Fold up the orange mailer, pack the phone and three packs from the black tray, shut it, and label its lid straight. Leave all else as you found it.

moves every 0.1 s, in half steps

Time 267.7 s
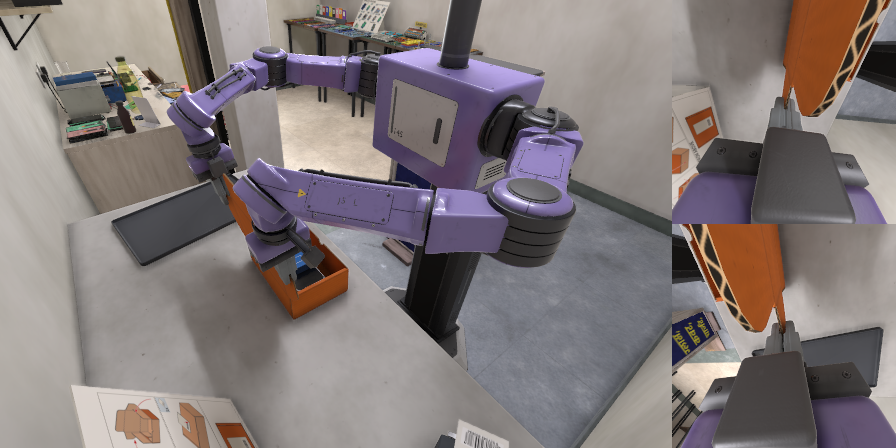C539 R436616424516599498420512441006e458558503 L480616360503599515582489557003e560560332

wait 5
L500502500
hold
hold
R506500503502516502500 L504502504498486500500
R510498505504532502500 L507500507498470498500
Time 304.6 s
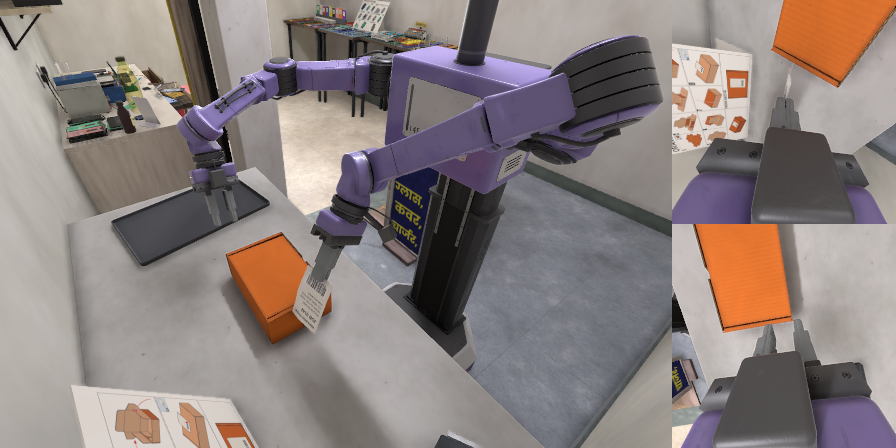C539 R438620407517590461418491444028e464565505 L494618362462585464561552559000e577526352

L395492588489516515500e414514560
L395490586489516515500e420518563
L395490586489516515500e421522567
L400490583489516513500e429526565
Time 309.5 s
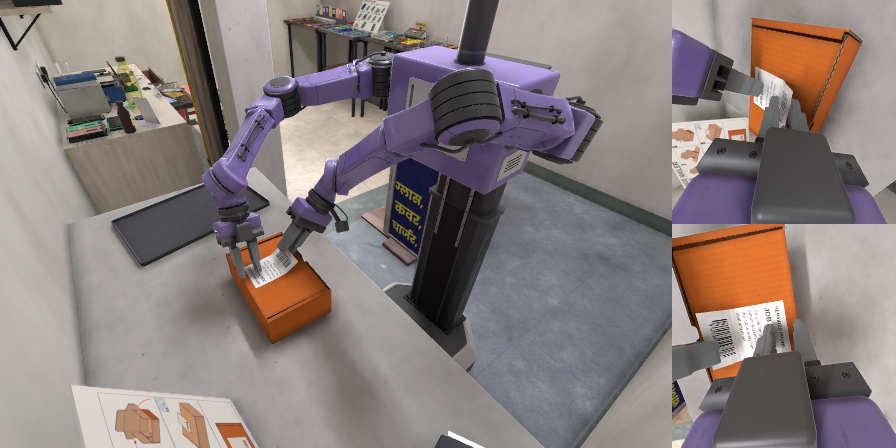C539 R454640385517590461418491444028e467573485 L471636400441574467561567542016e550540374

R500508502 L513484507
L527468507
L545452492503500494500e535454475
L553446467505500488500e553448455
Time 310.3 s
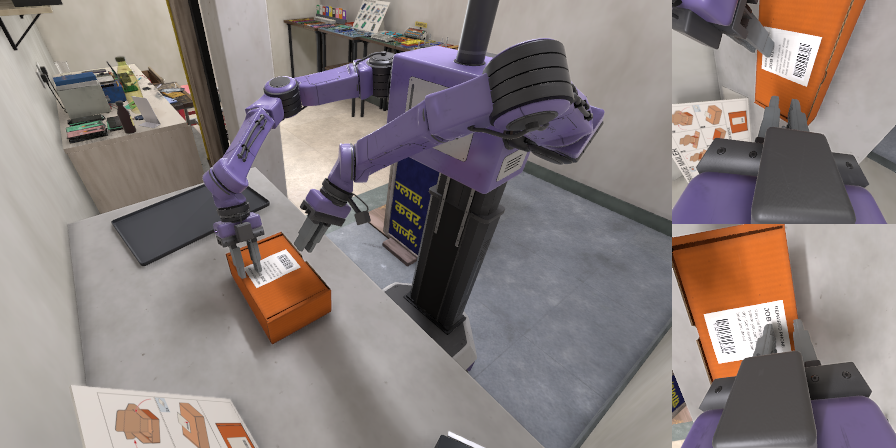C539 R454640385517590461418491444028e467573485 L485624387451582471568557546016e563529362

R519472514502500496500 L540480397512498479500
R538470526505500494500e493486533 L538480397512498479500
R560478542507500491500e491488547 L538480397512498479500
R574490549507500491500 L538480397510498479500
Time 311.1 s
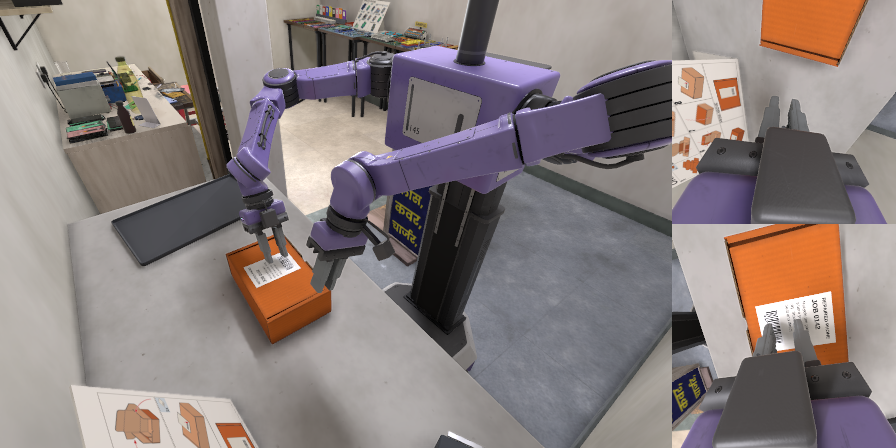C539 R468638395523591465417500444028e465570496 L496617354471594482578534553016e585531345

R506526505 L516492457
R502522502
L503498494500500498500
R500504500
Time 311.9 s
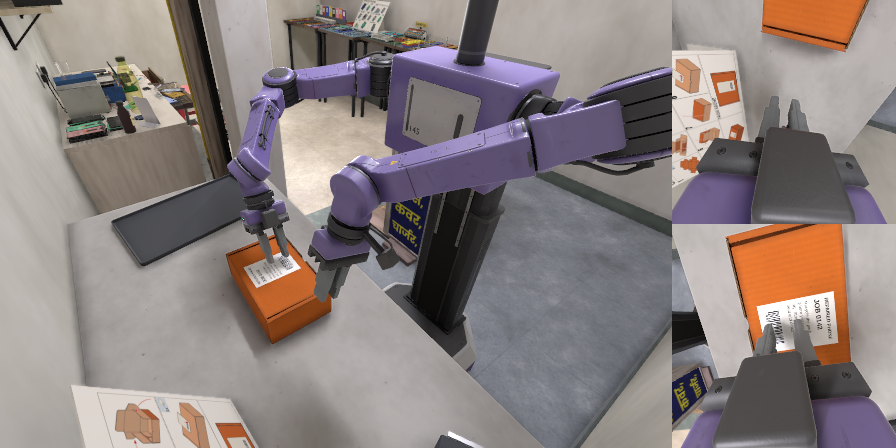C539 R469638395524591465417500444028e465570496 L498617350474595483579531553016e588532343

hold
hold
hold
hold
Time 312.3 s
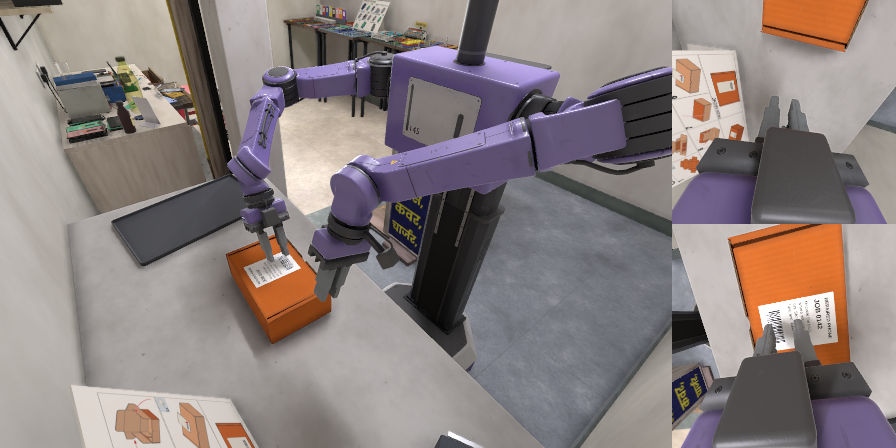C539 R469637395524591465417500444028e465569496 L498617350474595483579531553016e588532343

hold
R486466521500500500540e498492524 L500500502500500500540
R472436543500500500540e496476546 L500500500500500500540
R451422572500500500540e497474572 L500500500500500500540
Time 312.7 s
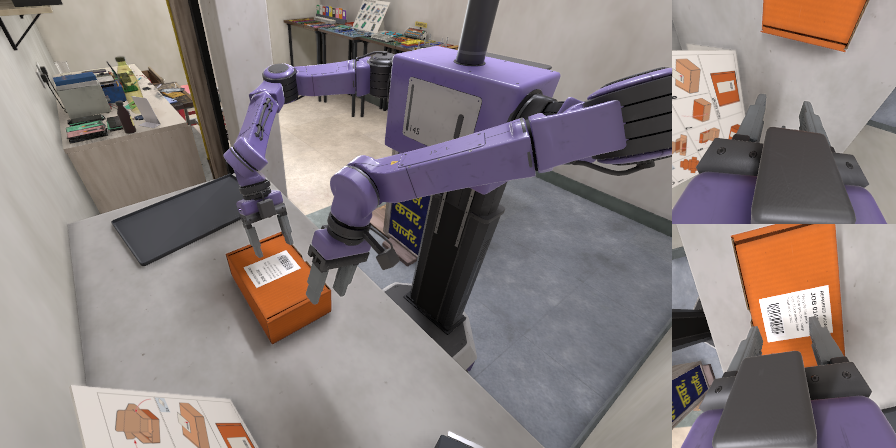C539 R466631399523591465417500444082e464568499 L498617350474595483579531553058e588532343

R439430593500500500526 L500498502500500500540
R429440606 L500498502500500500536
R425446611
R427448613
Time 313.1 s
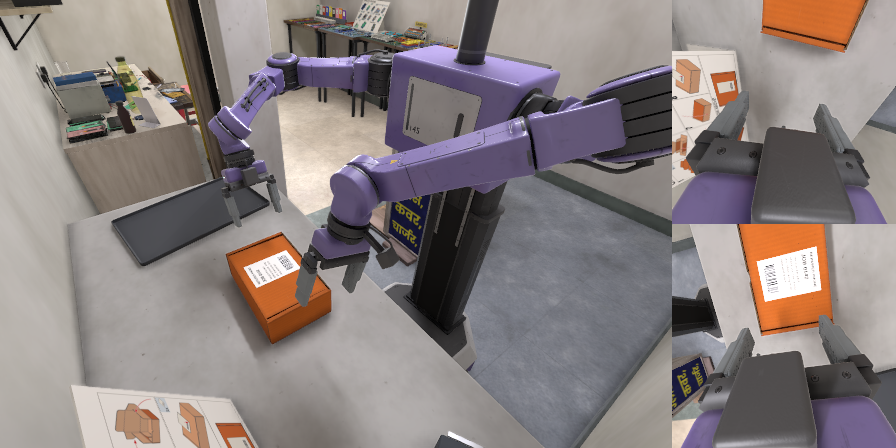C539 R455621416523591464417499444094e465563514 L498617350474595483579531553094e587531343

R427448609e518486580
R439456595e516494562
R452466576
R469480547
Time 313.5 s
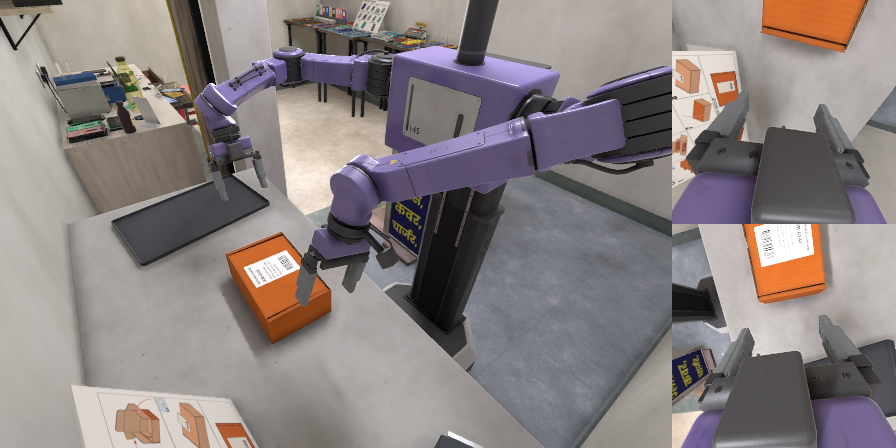C539 R446615430523591465417500444094e468562525 L498617351474595483579531553094e588532343

hold
hold
R500498500
hold
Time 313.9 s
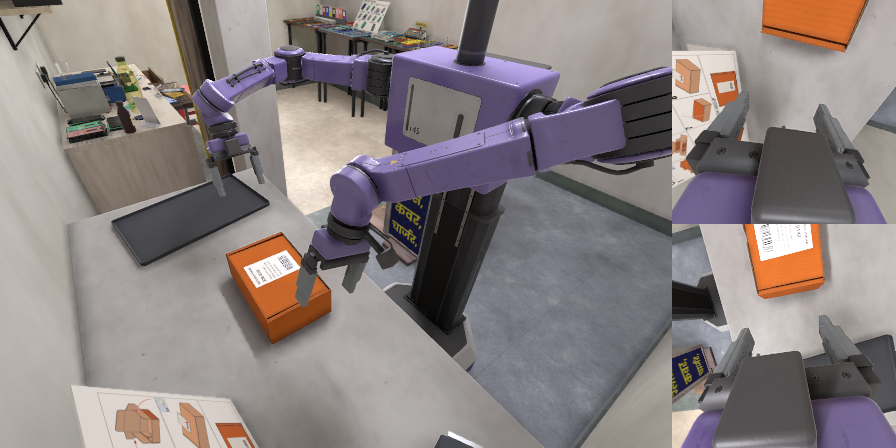C539 R444613433523591465417500444094e469561527 L498617350474595483579531553094e588532343

hold
hold
hold
hold
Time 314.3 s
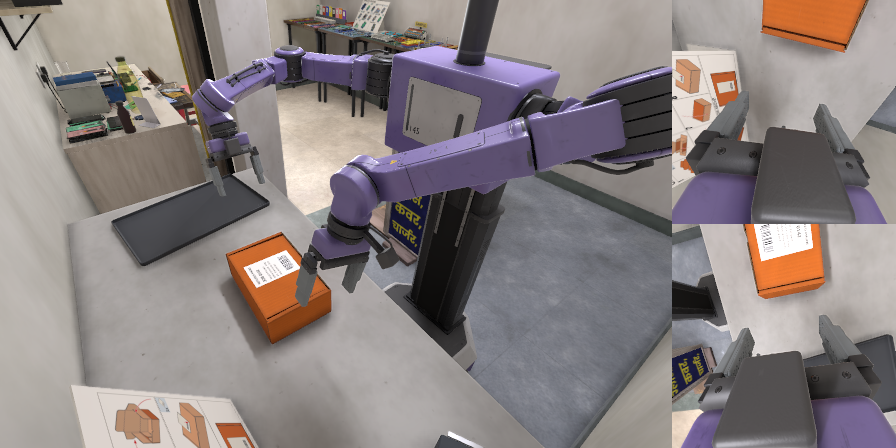C539 R444613433524591465417500444094e468561527 L498617350474595483579531553094e588532343

hold
hold
hold
hold
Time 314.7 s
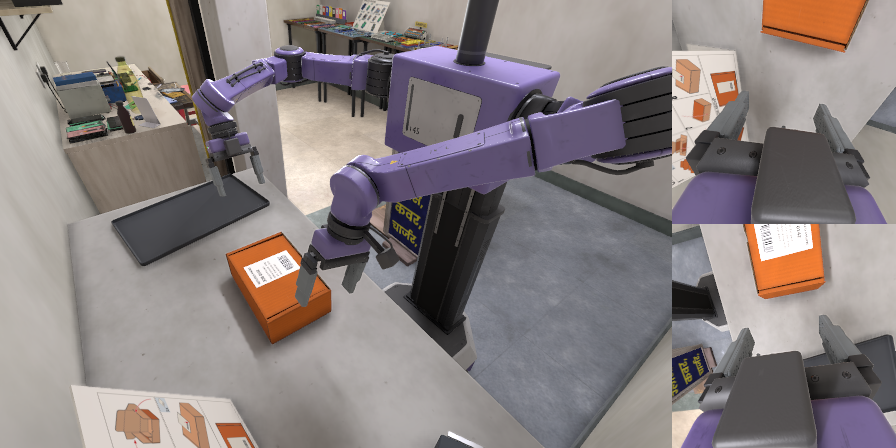C539 R444613433524591465417500444094e468561527 L498617350474595483579531553094e588532343

done
